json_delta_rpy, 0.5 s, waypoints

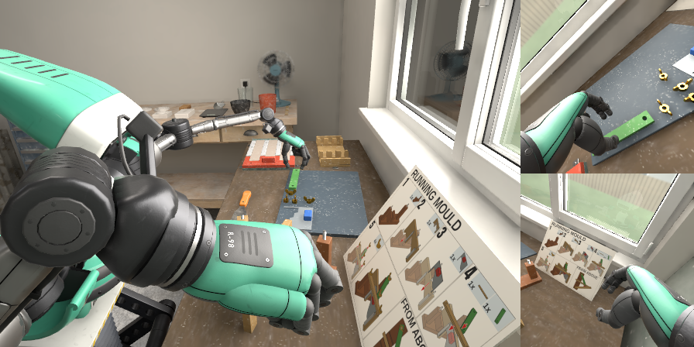R 450 -350 1168, 12 34 -93, 99 0 13, 36, tips 15 21 124, 24 72 125, 6 72 126, -10 41 66, -22 39 60. L 571 562 932, 1 -1 -100, -98 21 -1, 39, tips 15 -20 125, 24 -73 126, 7 -74 125, -10 -40 66, -21 -39 60. Base. Camera 437 -600 1413, 0 92 -40, 100 -2 -6

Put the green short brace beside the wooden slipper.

{"right": {"position": {"x": -0.7, "y": -0.1, "z": 0.3}, "rotation": {"roll": 0.2, "pitch": 0.2, "yaw": -0.3}, "thumb": {"thumb_x": -0.1, "thumb_y": -0.5, "thumb_z": 0.0}, "index": {"index_x": 0.0, "index_y": 0.1, "index_z": 0.0}, "middle": {"middle_x": 0.6, "middle_y": 0.3, "middle_z": 0.0}, "ring": {"ring_x": -0.1, "ring_y": 0.1, "ring_z": 0.7}, "little": {"little_x": 0.2, "little_y": 0.0, "little_z": 0.1}}, "left": {"position": {"x": 0.2, "y": 10.0, "z": -4.0}, "rotation": {"roll": 0.2, "pitch": 0.0, "yaw": 0.0}, "grip": 0.41, "thumb": {"thumb_x": 0.0, "thumb_y": -0.6, "thumb_z": 0.0}, "index": {"index_x": 0.0, "index_y": -0.1, "index_z": 0.0}, "middle": {"middle_x": -0.1, "middle_y": 0.9, "middle_z": -0.1}, "ring": {"ring_x": 0.0, "ring_y": -0.1, "ring_z": 0.2}, "little": {"little_x": -0.4, "little_y": -0.6, "little_z": -0.7}}, "base": {"forward": 0.3, "left": 0.1, "turn_left": 0.0}}
